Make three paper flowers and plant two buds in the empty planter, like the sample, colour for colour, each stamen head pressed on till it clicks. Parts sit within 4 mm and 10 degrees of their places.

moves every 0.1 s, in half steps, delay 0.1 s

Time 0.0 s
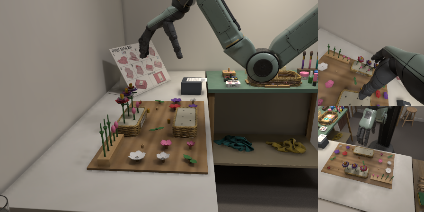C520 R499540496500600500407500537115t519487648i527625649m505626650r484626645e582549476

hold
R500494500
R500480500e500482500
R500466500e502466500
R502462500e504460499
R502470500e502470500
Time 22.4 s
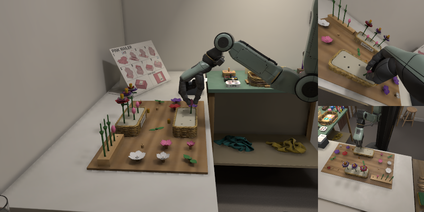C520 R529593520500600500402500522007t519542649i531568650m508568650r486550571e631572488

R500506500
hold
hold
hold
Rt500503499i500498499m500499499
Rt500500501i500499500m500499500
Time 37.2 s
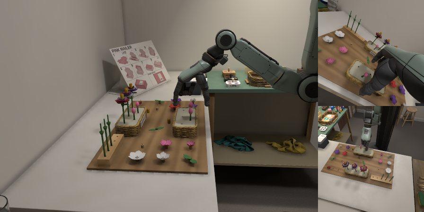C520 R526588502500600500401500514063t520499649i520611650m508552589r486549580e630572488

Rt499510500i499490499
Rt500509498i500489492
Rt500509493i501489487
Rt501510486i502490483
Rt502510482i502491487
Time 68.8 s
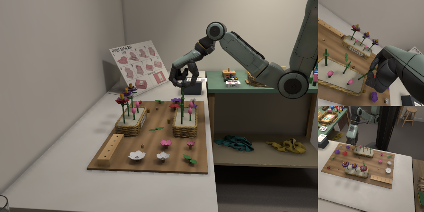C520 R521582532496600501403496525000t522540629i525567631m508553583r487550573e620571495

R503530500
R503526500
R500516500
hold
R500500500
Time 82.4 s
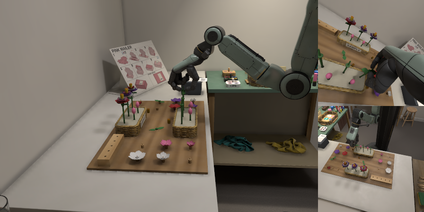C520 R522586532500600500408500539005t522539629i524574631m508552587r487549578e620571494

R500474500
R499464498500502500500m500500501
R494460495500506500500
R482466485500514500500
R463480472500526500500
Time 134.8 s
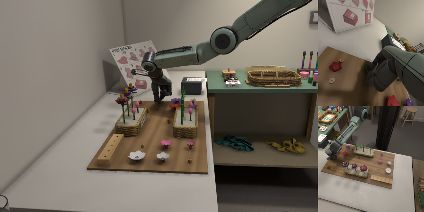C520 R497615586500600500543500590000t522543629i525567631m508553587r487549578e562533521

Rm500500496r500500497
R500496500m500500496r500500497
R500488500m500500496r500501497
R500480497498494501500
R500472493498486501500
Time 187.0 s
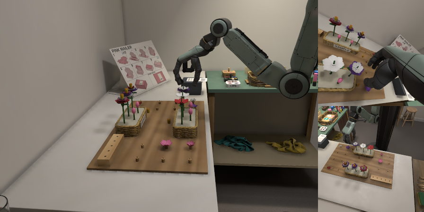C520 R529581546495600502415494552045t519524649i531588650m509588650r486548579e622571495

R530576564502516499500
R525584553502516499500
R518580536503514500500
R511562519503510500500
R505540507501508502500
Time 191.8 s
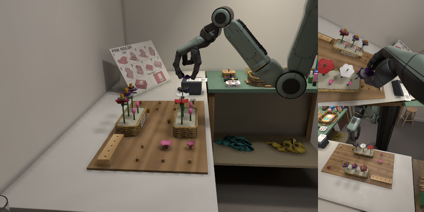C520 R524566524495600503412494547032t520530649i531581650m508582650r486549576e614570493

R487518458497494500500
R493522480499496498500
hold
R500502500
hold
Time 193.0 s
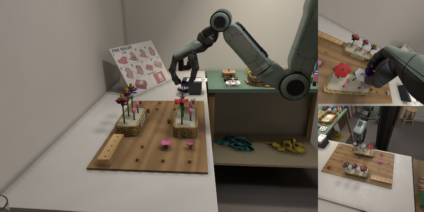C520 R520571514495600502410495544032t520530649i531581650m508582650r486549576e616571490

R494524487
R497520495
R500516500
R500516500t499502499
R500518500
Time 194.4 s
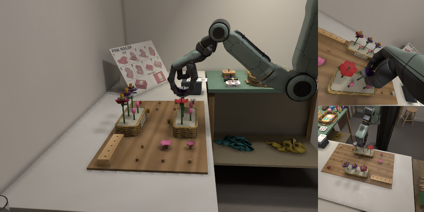C520 R519578512495600502410495543032t519530648i531581650m508582650r486549576e621571489

Rt500499500i500501500m500501500
hold
Rt500498500i500502500m500502500
Ri500502500m500502500
Rt500496500i500504500m500504500
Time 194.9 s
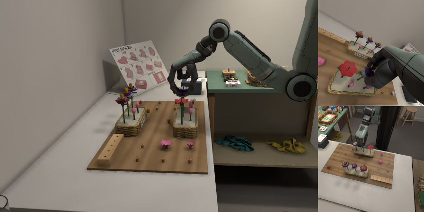C520 R519578512495600502410495543036t519528648i531583650m508584650r486549576e621571489

Ri500505500r500500501
Rr500500503
Rt501499500m500501500
R500490500r500499503
R500474500
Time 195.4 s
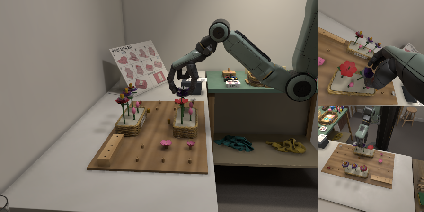C520 R519577512495600502410495543043t519525648i531588650m508587650r486549579e620571489

R496462488500494500500
R487458468500484500500
R477468443500478500500
R466488421500474500500
R461508410500470500500
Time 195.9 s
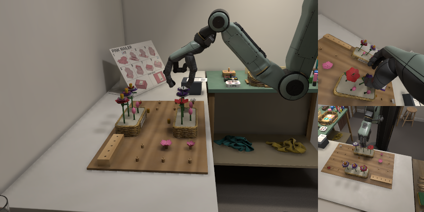C520 R515569500495600502405494529043t519525648i531588650m508588650r486548579e612570489

R463524409498468501500
R465538412498468501500
R467550418498470501500
R469562424498470501500
R473576434498470501500
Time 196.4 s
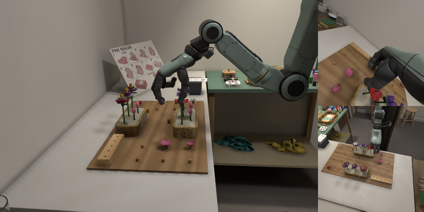C520 R505580477495600501400495500043t519525648i531588650m508588650r486548579e611570485

R479586449498470501500
R486590466497470502500
R493580480497474502500
R497562492498482501500
R499538498498490501500
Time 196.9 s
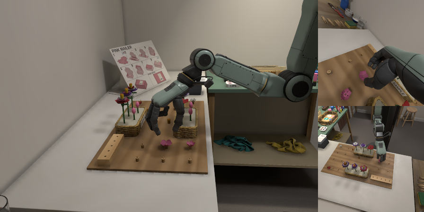C520 R501601468495600499403495475043t519525648i531588650m508588650r486548579e614570486

R500516500
hold
R501500502
hold
hold
hold
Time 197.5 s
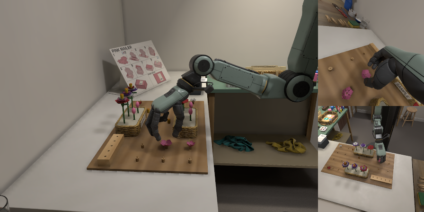C520 R501603467495600498404494474043t519525648i531588650m508588650r486548579e615570486

hold
R500516500
R500532500
R500534500
R500524500
hold
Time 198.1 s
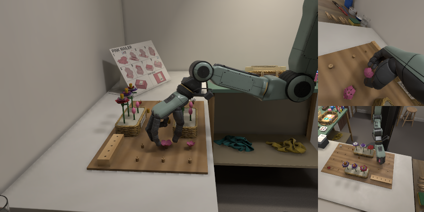C520 R501610467495600498404494474043t519525648i531588650m508588650r486548579e616571486

R500502500
hold
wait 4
Rt500503501i500495500m500496500
Rt500504501i500493500m500495500
Rt500505500m500495500
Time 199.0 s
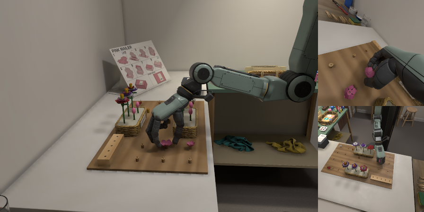C520 R501610467495600498404494474038t520527649i531584650m508585650r486548579e617571486

Rt500502499i500498499m500499499
Rt500504499i499498499m500499499r500501498
Rr500501497
Rt500503500m500498500
Ri500497500r500500498
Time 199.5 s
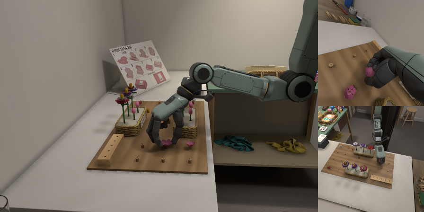C520 R501610467495600498404494474034t519529649i530582650m508583649r486549577e617571486

R500496500
R500490500i500498500r500500499
R501482502
R501472502500504500500
R503458505500514500500
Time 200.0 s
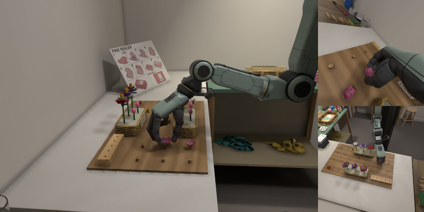C520 R501606468494600498403494475033t519529649i531581650m508582649r486549576e616571486

R508438511500524500500
R514424520500528500500
R519418531502532499500
R524420542502534499500
R528426551500534500500
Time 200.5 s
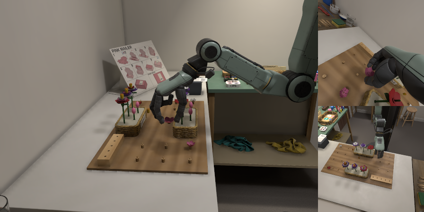C520 R506586475494600500400494502033t519529649i531581650m508582649r486549576e616571485

R532432556499534498500
R537438560500534497500
R538446564502534499500
R539454566502532499500
R535470556500528497500
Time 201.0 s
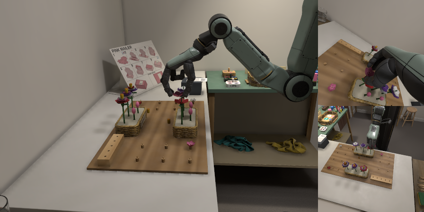C520 R515570491493600501406493533033t519529649i531581650m508582649r486549576e615570486

R524490542500520497500
R513502525503512498500
R505504511
hold
hold
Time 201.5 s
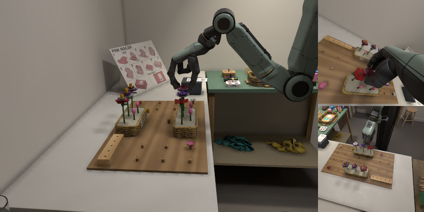C520 R519569498495600503410494543033t519529649i531581650m508582649r486549576e616571487

hold
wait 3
R495508489
R489518481
R489524481
R494524487
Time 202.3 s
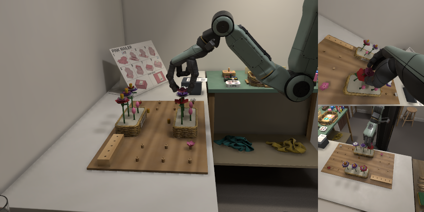C520 R517572494495600503410494543033t519529649i531581650m508582649r486549576e616571486

R498522494
R499516498498500501500
R500516500
R500518500
hold
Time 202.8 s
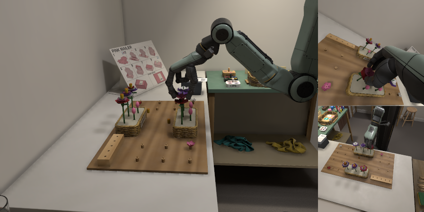C520 R517578494495600503410494543033t519529649i531581650m508582649r486549576e620571486

hold
hold
R500500500
hold
hold
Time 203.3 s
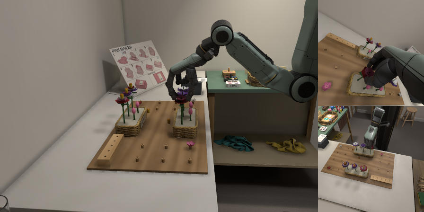C520 R517578494495600502410494543033t519529649i531581650m508582649r486549576e620571486

hold
Rt500501500i500499500
Rt501500500i500499500m500499500
Rt500499500i500501500m500501500
Rt500499500
Rt500499500i500502500m500502500
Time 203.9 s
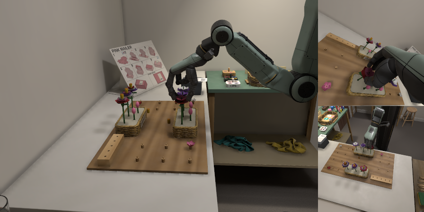C520 R517578494495600503410494543035t520528649i531582650m508583650r486549576e620571486

Rt500498500i500502500m500502500
Rt500496500i500504500m500504500
Rt500497500i500505500r500500501
Rr500500503
Ri500502500
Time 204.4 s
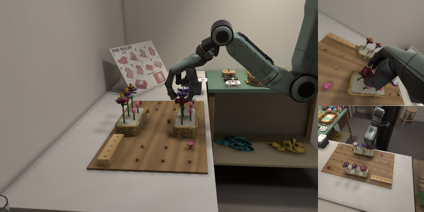C520 R517578494495600503410494543043t519525649i531587650m508587650r486549577e620571486

R500490500r500500503
R500476500
R501468492500502500500
R504470475500504500500
R509482450499508498500
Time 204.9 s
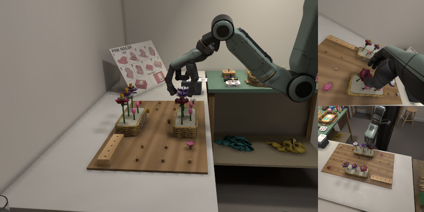C520 R517572491494600503411494544043t519525649i531588650m508587650r486549580e616571485

R514502426499512498500
R515528416500514497500i500499500
R515550421499514498500
R513566432499512498500
R509578447499512498500
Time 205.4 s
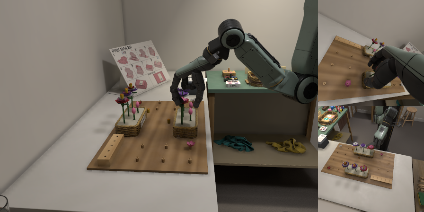C520 R521581471496600503417495555043t519525649i531587650m508587650r486549580e619571481

R507584461497514500500
R504586475497514500500
R502574486500510500500
R502556496500506500500
R502532499498504501500
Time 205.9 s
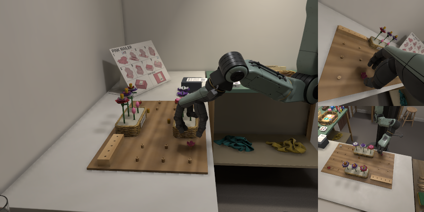C520 R522602464497600503423496564043t519525649i531587650m508587650r486549580e624572482

hold
hold
hold
R500500500
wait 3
R500516500500498500500t500504500i500496500m500497500
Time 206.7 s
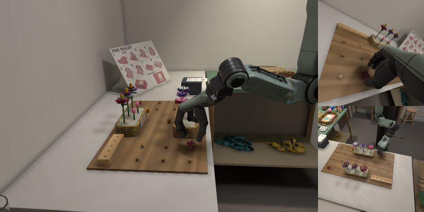C520 R522603464497600502424496565043t519525649i531587650m508587650r486549580e625572482

R500532500t500506500i500494500m500495500
R500532500500498500500
R500524500t500502499i500498499m500499500
R500514500t500506499i500497499m500498500r500500498
Rt500501500i500501500r500499500
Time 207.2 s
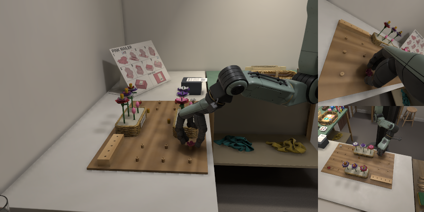C520 R522610464497600502423496563032t520530649i531581650m508583650r486549580e627572483

Ri500501500
Rr500500501
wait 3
Rt500504500i500498500m500497500
Rt500505500i500497500m500496500
Rt500505500i500497500m500495500
Rt500504500i500497500m500496500
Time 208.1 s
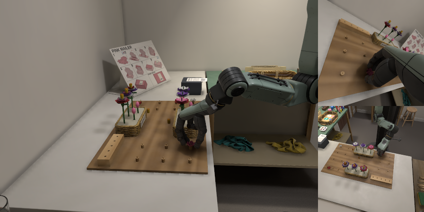C520 R522610464497600502423496563024t520535649i531579650m508578650r486549579e627572483

Ri500496500
Rt500499500m500501500
Rt500502499i500501500m500499499
Rt500504499r500500498
Rm500498500r500500497
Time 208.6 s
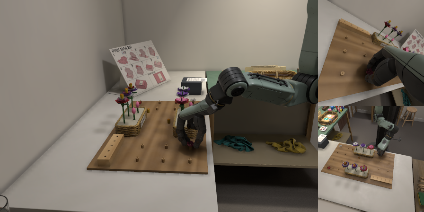C520 R522610464497600502423496563021t520536649i531577650m508576650r486549579e627572483

hold
R500496500t500502500r500500498
R500488500i500499500
R500478500
R501466502500498500500
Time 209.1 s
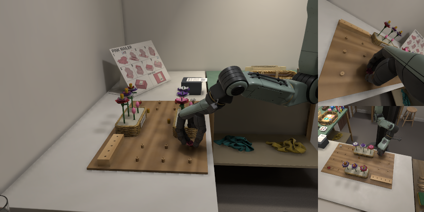C520 R522609464497600502423496563020t520537649i531578650m508576650r486549576e626572483

R499446506500496500500
R499422513502494499500
R499406523500492497500t500503499m500497499r500500499
R500402534499490498500
R500406549500490500500
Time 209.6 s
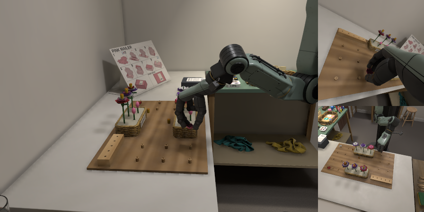C520 R522589468497600502419496559020t520538649i531578650m508576650r486549575e622571482

R498412563500490500500
R497424576502490499500
R498438587502492499500
R498452594500492500500
R498466602500492500500
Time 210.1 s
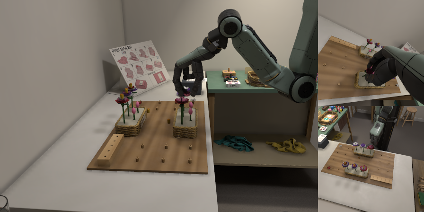C520 R522568488497600502414496551020t520538649i531578650m509576650r486549575e614570485

R499482603503492500500
R498500602503492500500
R500516583500492500500
R499528554500494500500
R500528524
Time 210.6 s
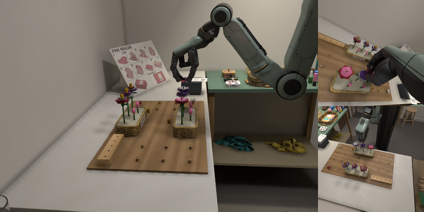C520 R521567514497600501410497544020t520538649i531578650m509576650r486549575e614570491

R500514507
hold
hold
hold
hold
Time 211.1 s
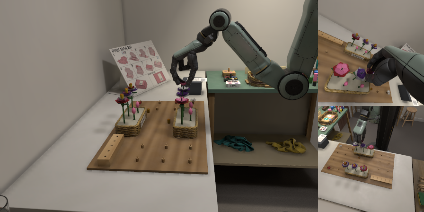C520 R521570515497600501410496543020t520538649i531578650m509576650r486549575e615570491

hold
hold
R496506491
R492514481
R493520483
R495520489
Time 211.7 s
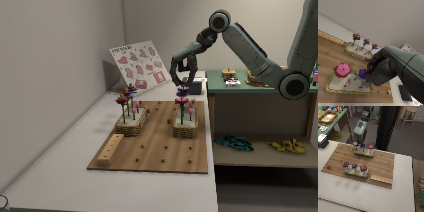C520 R520572513497600502410496543020t520538649i531578650m509576650r486549575e616571490

R499518496
R500514500
R500512500
R500512500
R500508500
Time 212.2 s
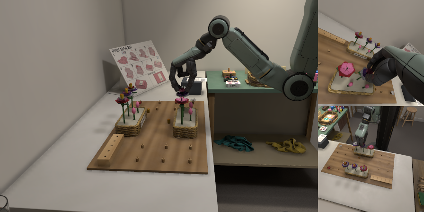C520 R520576512497600501410496544020t520538649i531578650m509576650r486549575e619571490

hold
hold
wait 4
Rt500501500m500499500
Rt500501500m500499500
Rt500499500i500501500m500501500
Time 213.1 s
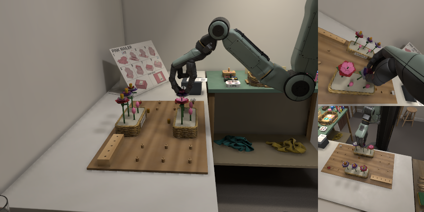C520 R520577512497600501410496544020t520538649i531578650m509576650r486549575e619571490

hold
Rt500499500i500502500m500502500
Rt500498500i500502500
Rt500496500i500504500m500504500
Rt500495500i500502500r500500502
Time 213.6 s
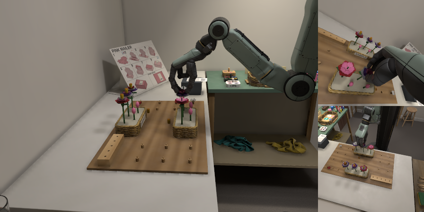C520 R520577512497600501410496544024t520536649i531580650m509578650r486549575e619571490

Rr500500503
Ri500499500r500500504
R500490500
R501474502
R505468521500504500500
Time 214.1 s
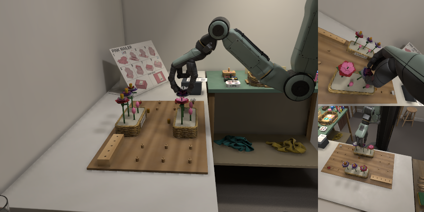C520 R520575512497600501410496544030t520532649i531581650m509581650r486549579e618571490

R514472551500512500500
R521486578500516500500
R524500593500518500500
R526512599502520499500
R527520601502520499500
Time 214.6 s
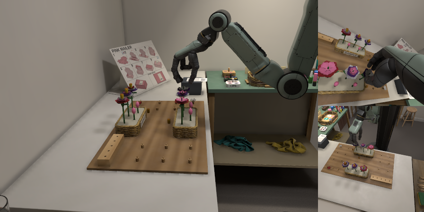C520 R525571530497600502416496555030t520532649i531581650m509581650r486549579e616570494

R526526596502520499500
R526530596503520500500
R526538596503520500500
R524544593503520500500
R523548589503520500500
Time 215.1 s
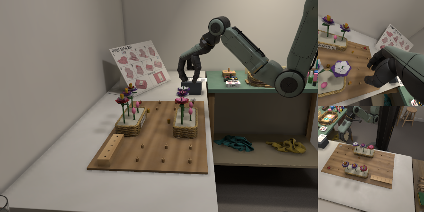C520 R532580557497600502428497569030t520532649i531581650m509581650r486549579e618570498

R523556584502522499500
R520564577502520499500
R516574565503520500500
R512570545503518500500
R507558524503512500500
